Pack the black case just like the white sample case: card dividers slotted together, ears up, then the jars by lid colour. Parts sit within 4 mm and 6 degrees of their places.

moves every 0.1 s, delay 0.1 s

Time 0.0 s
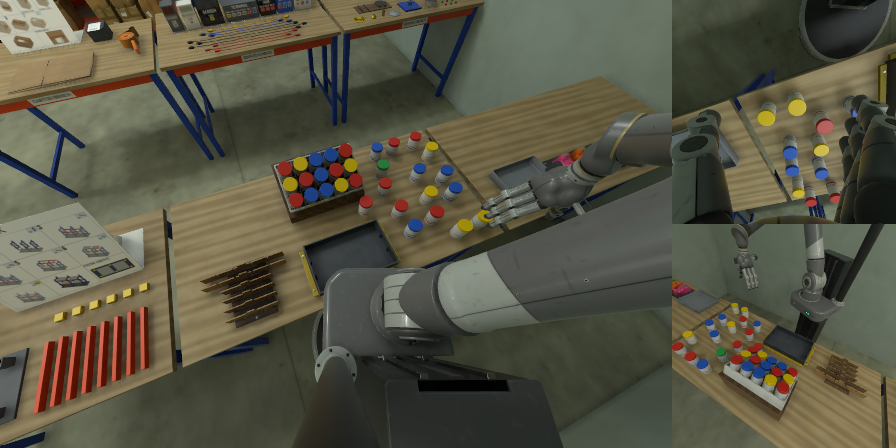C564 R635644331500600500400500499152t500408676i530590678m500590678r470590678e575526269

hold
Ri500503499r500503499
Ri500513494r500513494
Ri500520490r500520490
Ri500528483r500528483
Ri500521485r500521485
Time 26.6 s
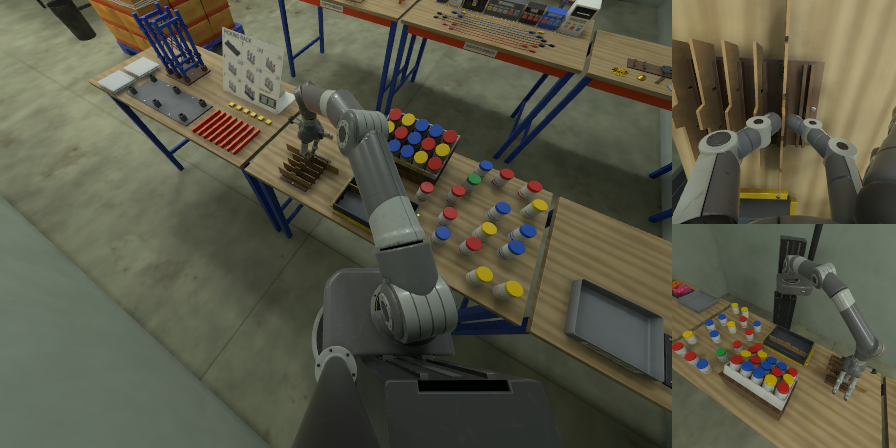C564 R469697443494600504554500584003t500485675i530625657m500512678r470624657e514594356

Rt500504500
Rt500505497i500497502m500490495r500498502
Rt500512494i500493506m500480489r500493506
Rt500517491i500493506m500472484
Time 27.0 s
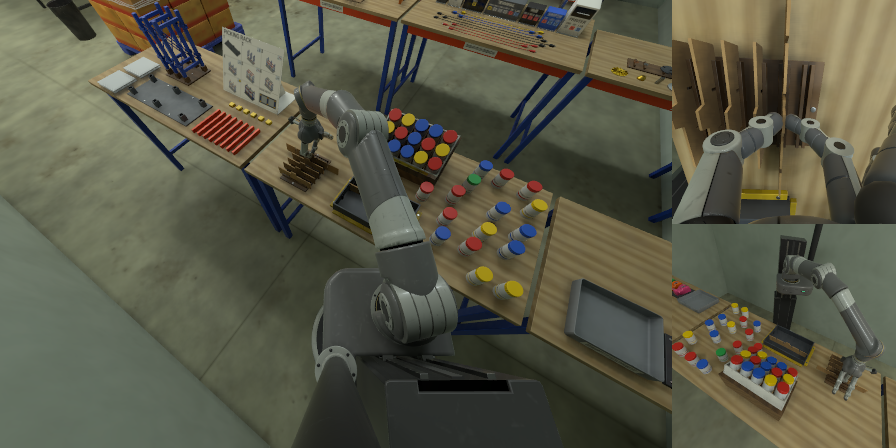C564 R469697443494600504554500584000t500487676i530623658m500509678r470623658e514595356

R500499500i500492506r500492506
R501493499t500517491i500492506m500473485r500492506
R503486498t500517492i500492506r500492506
R510475493i500492505r500492505
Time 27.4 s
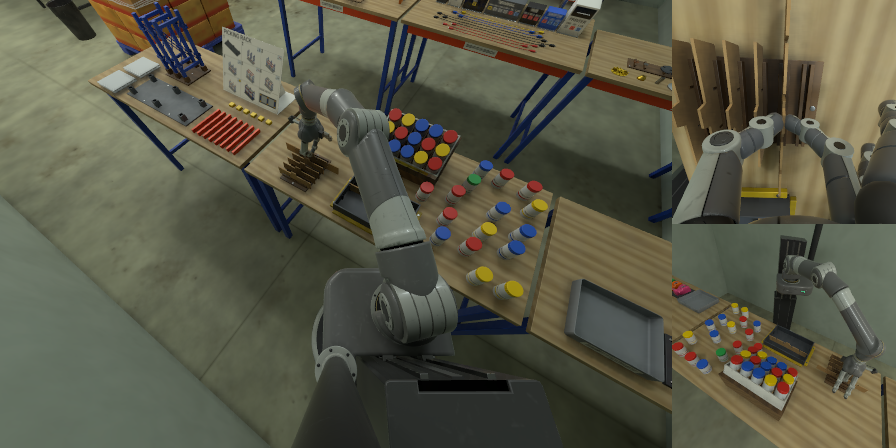C564 R470695443494600504554500584000t500488675i530613666m500508677r470613666e514594356

R519469485i500492505r500492505
R530472478500499499500i500492505r500492505e528453488
R538481472i500492505r500492505
R542490470500500499500i500492504r500493504
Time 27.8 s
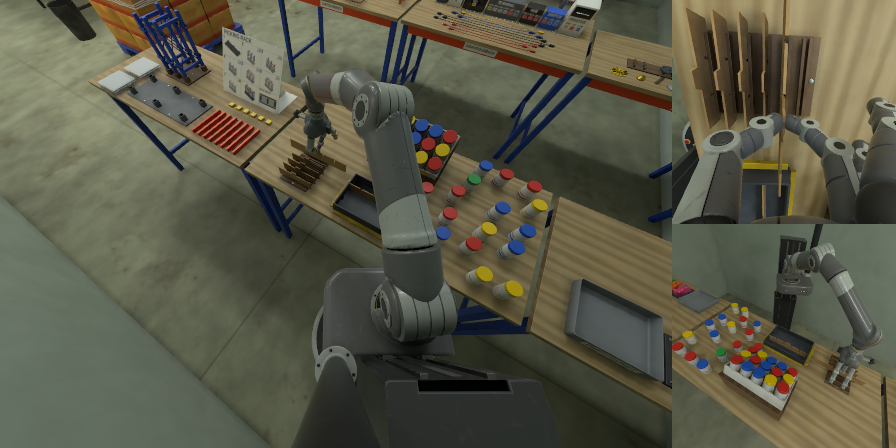C564 R480684435495600505553499585000t500488675i530604672m500508677r470604672e522577352

R543496468
R543498466500500498500
R542499465i500497501r500498500
R540500463499500498500
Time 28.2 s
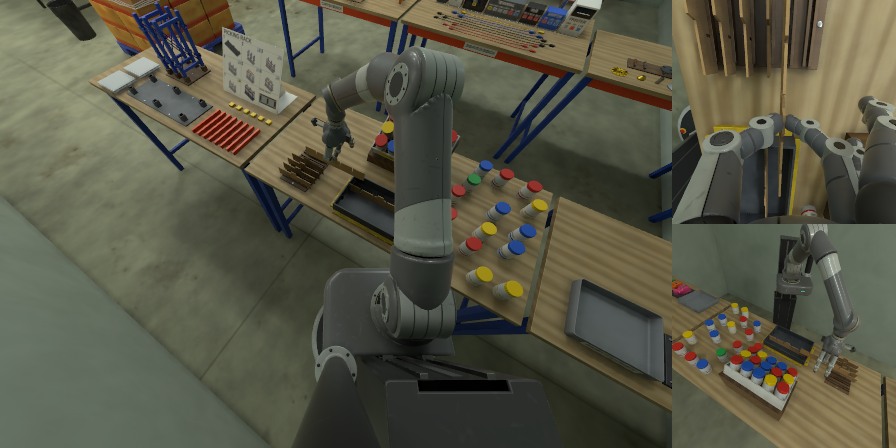C564 R499682421496600507553496585000t500488675i530597675m500508677r470598675e535559343

R538500461500500498500r500498501
R536500460
R535500458500500499500
R532500457e514478474
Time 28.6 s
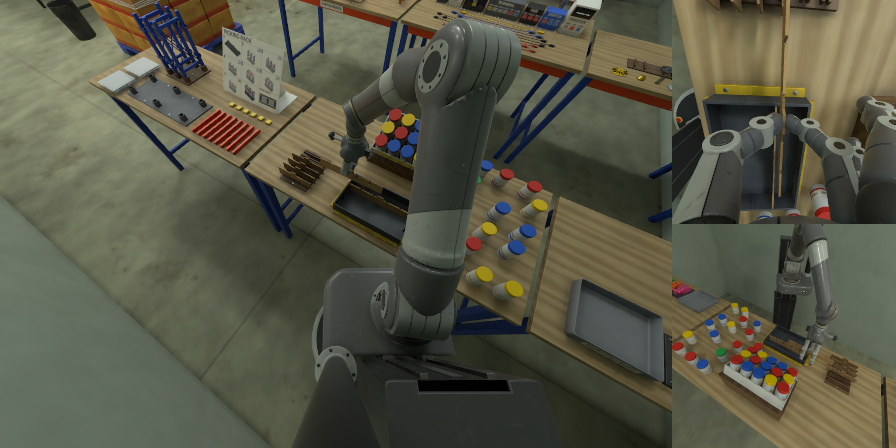C564 R516682403498600508553494585000t500488675i530595676m500508677r470596676e543546332

R530500455500500498500e512480473
R529500454
R528500454
R525501459499500499500
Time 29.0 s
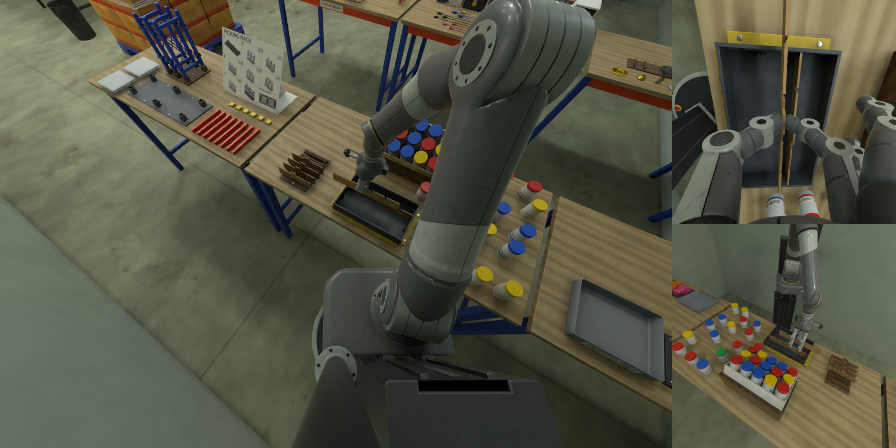C564 R529682383500600509553493585000t500488675i530595676m500508677r470596676e548536320

R521502466
R514503477500501499500
R508503486
R504503493499500499500
